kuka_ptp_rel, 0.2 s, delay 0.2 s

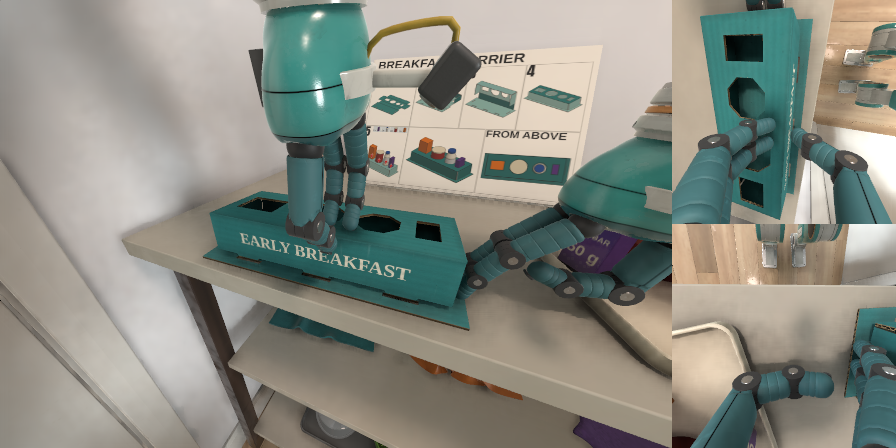R joints 94 61 -81 123 82 -72 -6, 393 -111 4, 0 11 -99, -1 99 11, 36, tips 0 28 105, 12 81 143, -12 81 144. L joints 145 48 -124 137 -97 48 -67, 359 95 70, 21 2 -98, -98 1 -21, 17, tips 0 16 146, 12 -17 146, -12 -19 147. Torso joints 428. Base. Head 20 28. Camera 187 30 170, 83 30 -47, 34 -94 0

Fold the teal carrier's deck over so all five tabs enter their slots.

R: GRIP(21.5)
L: PTP_REL {A1 0.26, A2 0.21, A3 0.13, A4 0.45, A5 0.13, A6 0.15, A7 0.18}
L: GRIP(18.1)
L: SET_index({index_x 0.0, index_y -1.1, index_z 1.0})
